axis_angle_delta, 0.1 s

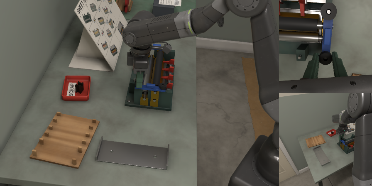R 587 53 113, 0 0 -100, -62 79 0, 26. Base. Camera 2 912 901, 44 -64 -63, -80 -59 5

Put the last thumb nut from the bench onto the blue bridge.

position: 0.1 0.0 0.0; rotation: -0.01 -0.02 -1.00 11.0; gripper: 4.1
base: 0.0 0.0 0.0
